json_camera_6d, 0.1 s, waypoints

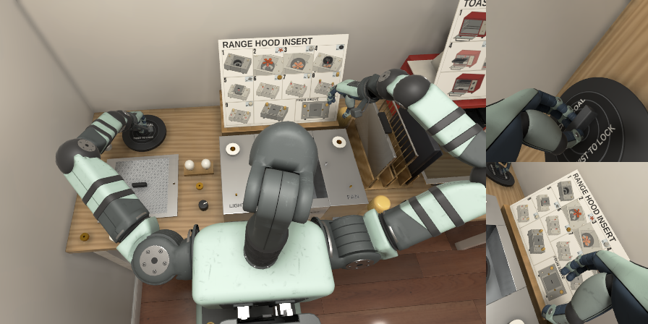R 278 -159 843, -2 48 88, -49 -77 41, 48, tips 12 9 105, 20 69 106, 5 70 105, -8 34 55. L -395 -130 1139, -2 49 87, 7 87 -49, 9, tips 13 -28 104, 20 -51 104, 6 -50 105, -8 -34 50. Base. Camera 975, 1 -49 -87
{"right": {"position": [0.278, -0.159, 0.843], "rotation": [-0.871, 0.426, -0.247, -0.492, -0.769, 0.409], "gripper": 0.048, "thumb": [0.012, 0.009, 0.105], "index": [0.020, 0.069, 0.106], "middle": [0.005, 0.070, 0.105], "ring": [-0.008, 0.034, 0.055]}, "left": {"position": [-0.395, -0.130, 1.139], "rotation": [0.997, -0.052, 0.048, 0.069, 0.868, -0.492], "gripper": 0.009, "thumb": [0.013, -0.028, 0.104], "index": [0.020, -0.051, 0.104], "middle": [0.006, -0.050, 0.105], "ring": [-0.008, -0.034, 0.050]}, "base": [0.000, 0.000, 0.000]}

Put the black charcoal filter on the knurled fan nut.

{"right": {"position": [0.277, -0.159, 0.843], "rotation": [-0.872, 0.422, -0.247, -0.489, -0.770, 0.411], "gripper": 0.048, "thumb": [0.013, 0.009, 0.105], "index": [0.019, 0.070, 0.106], "middle": [0.005, 0.069, 0.105], "ring": [-0.008, 0.034, 0.055]}, "left": {"position": [-0.395, -0.133, 1.138], "rotation": [0.998, -0.048, 0.045, 0.064, 0.873, -0.484], "gripper": 0.000, "thumb": [0.014, -0.041, 0.099], "index": [0.019, -0.046, 0.103], "middle": [0.005, -0.042, 0.102], "ring": [-0.008, -0.034, 0.049]}, "base": [0.000, 0.000, 0.000]}
